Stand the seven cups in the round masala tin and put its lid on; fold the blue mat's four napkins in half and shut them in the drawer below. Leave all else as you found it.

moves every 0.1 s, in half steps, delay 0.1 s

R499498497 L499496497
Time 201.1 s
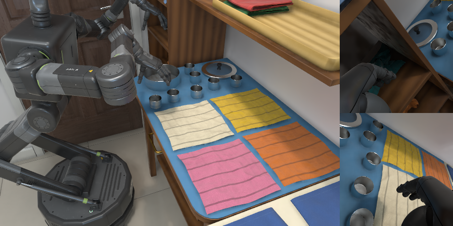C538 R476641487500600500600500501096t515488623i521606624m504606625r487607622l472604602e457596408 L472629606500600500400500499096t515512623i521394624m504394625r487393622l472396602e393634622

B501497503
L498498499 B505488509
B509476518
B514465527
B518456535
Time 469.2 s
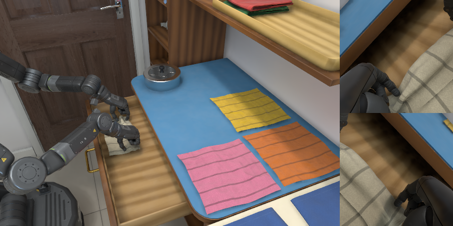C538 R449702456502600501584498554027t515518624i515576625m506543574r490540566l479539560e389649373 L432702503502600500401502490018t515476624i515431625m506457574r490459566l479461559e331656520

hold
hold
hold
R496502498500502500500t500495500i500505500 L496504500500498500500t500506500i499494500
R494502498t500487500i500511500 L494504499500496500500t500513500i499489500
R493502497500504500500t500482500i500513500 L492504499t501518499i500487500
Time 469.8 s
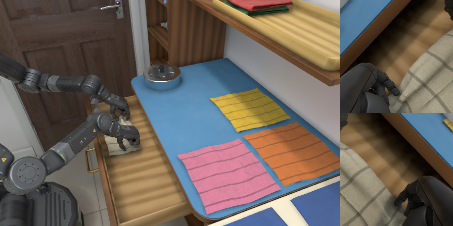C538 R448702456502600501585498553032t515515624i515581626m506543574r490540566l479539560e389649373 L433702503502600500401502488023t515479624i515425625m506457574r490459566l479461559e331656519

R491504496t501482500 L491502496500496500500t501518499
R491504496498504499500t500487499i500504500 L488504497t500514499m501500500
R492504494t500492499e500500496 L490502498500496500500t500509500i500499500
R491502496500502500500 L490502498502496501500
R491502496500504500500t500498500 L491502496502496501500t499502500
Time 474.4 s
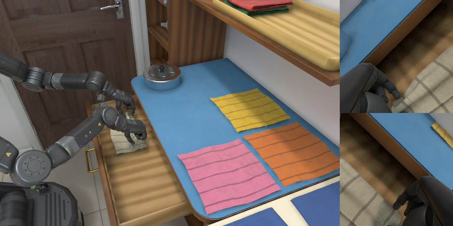C538 R456697459506600503587494549015t515525624i515567625m506543574r490540566l478539560e392647378 L440697505505600501401506484009t515471624i516438624m506457573r490459565l479461558e336653519

R494498498498500504500t500501500r499500500 L494498499499500502500m500500502
R494496498m500500501r500500501 L496496498499500502500i500498500
R494496499499500502500 L496498498
R494500498 L496500498499500502500
R496504498 L496506498
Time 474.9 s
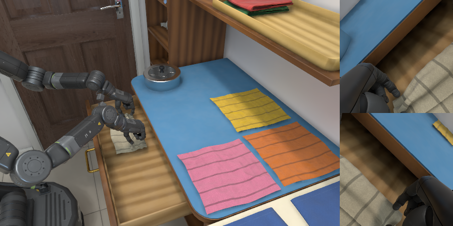C538 R455697459503600502587496549015t515526624i515568626m506543575r490540567l479539560e392647377 L439697505504600500401504484015t515474625i515433625m507457575r490459566l478461560e336653519

R498508499 L498510499
R498512499r500500499 L498512499
R498514499 L498512499
R498514499 L498512499
R497512501 L498512499
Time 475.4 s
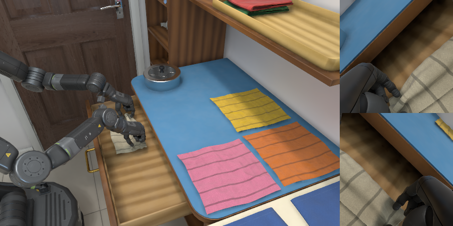C538 R455700458503600502587496549015t515526624i515568626m506543575r490540566l479539560e391648378 L439700505503600500401503484015t515474625i515433625m507457575r490459566l478461560e336654518

R497510501 L498510499
R500506500 L498506499
hold
hold
R498500499
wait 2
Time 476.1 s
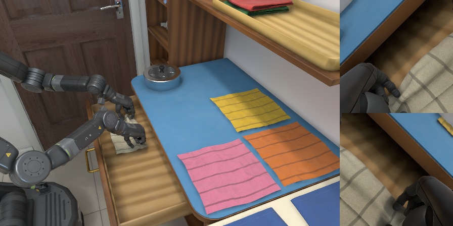C538 R455702459503600502587496549015t515526624i515568626m506543575r490540566l479539560e391648378 L439702505503600500401503484015t515474624i515433625m507457575r490459566l478461560e336654518

hold
R498496499t500504500i500494499 L500496500t500494500i500504500
R498492499 L500494500
R500492500500500500500t500504500i500494500 Lt500494500i500504500
Rt500504500i500496500 L500494500t500495500i500504500
R500496500i501496500 Lt500495500i500504500
R500498500t500504500i501495500 L500496500t500495500i500505500
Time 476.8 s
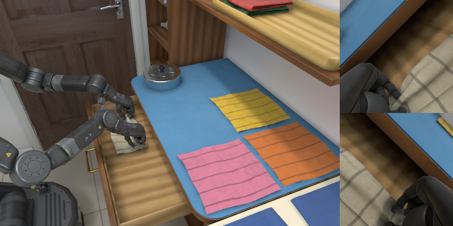C538 R455701459503600502587496549005t515532624i516560625m506543575r490540566l479539560e391648378 L439701505503600500401503484004t515466625i515438625m507457575r490459566l478461560e336654518

R502498501t500504500e506492501 Lt500495500i500505500
Rt500504500i500496500 L500498500t500495500i501505500
Rt500504500i500495500 L500498500t500495500i501505500
Rt499504500i500495500 L500498500t500495500i501505500
R500498500t500504500i501495499 Lt500494500i501505500
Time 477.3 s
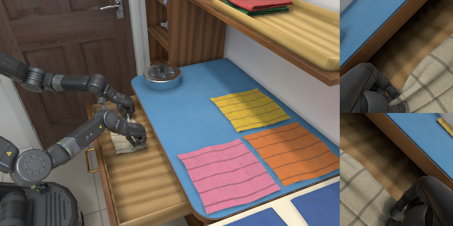C538 R455701459503600502587496549000t515537624i516554626m506543575r490540566l479539560e392647378 L440701505503600500401503484000t515460625i516444626m507457575r490459566l478461560e336653518

Rt500504500i501494499 L500498500t500493499i501507499
Rt500504500 Lt500493499i501508498
R500496500t500505500 L500496500t500490497i501511497r500500499
Rt500506500i501496499 L500496500t502473489i504526488m500500497r500500497l501500498
Rt500507500 Lt505459480i508538478
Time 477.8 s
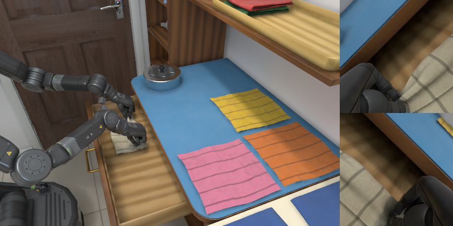C538 R456701459503600502587496549000t515540625i517552626m506543575r490540566l479539560e392647379 L440701505503600500401503484000t515459626i516446626m507457574r490459565l478461560e337653518

Ri500498500 Lt505455476i509542474m500500497r500500497l501500497
Rt502518493i502484494m500500498r500500499l500501499 Lm500500497r500500497l501500497
Rt504534484i506469483m500500497r500500497l500500498 Lm500500497
Rt506543476i509460474m500500497l501500497 Lm500500497r500500497l500500498
Rm500500497r500500497l501500497 Lm500500497r500500497l500500498
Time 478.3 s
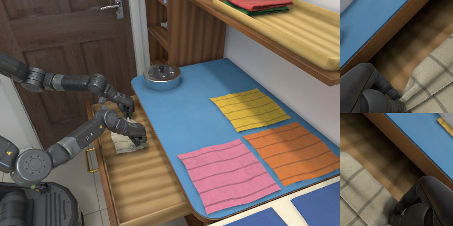C538 R456701459503600502587496549000t512543625i517550625m506544572r490540564l479539558e392647379 L440701505503600500401503484000t509455624i517447626m507456569r490459561l479461555e337653518

Rm500500497r500500497 Lm500500497l500500498
Rm500500497r500500497l500500497 Lm500500497r500499497l500499498
Rt511531482i505477483m500500497r500500497l500500498 Li507535477m500500497l500499498
Rt511530483i505478484m500500497r500500497l500500498 Lt512469482i503513489m500500498
Rm500500497r500501497l500501498 Lt512471484i502510492m500501499r499499498l500499499
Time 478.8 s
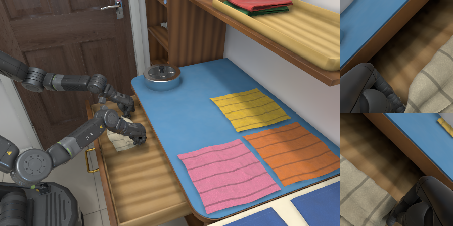C538 R456701459503600502587496549000t508554621i519536620m506547569r490540559l479539554e392647379 L440701505503600500401503484000t507444620i521473614m506451566r491459557l479460552e337653518

R498496499i505477482m500500497 L498496499l500499499
R496492498t508489504i498514506m500498499r499502500l500501500 L496492498m500502500r499499499
R494488498i498515506m500496501r500500504l500500503 L494488498t513471483i503512490r500499499l500499499
R494486498t507489503m500496503r500500506l500499505 L494486499
R494486499i499509503m500498504r500499506l500499505 L494486499
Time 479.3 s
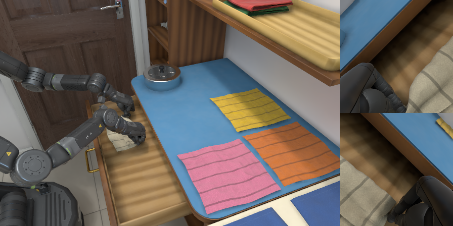C538 R455699459503600502587496549000t507549622i518543623m506544570r490541561l478540555e392646378 L439699505504600500401504484000t507444620i521472614m506450567r490457556l478458551e336653518

R494486499 L494486498
R496488498t506494502i500509503m500500502r500500502l501500502 L496488498
R496492498t506494502m500500502r500500501 L496492498
Rr500500501
Rt505495502 L497498501
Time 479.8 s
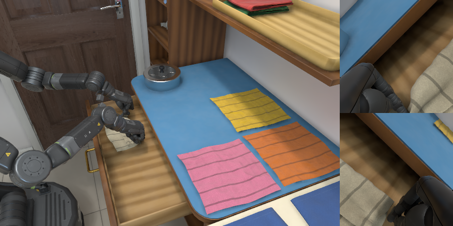C538 R454697458503600502587496549000t508547621i519543623m506544574r490540565l479539559e392646377 L438697505504600500401504484000t507443620i521473614m506450567r490457556l478458551e336653519

Ri501508503
hold
Rt504496501m500500499
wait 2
Rt503497501i501505502r500500499l500500499
Ri501504502m500500499r500500498
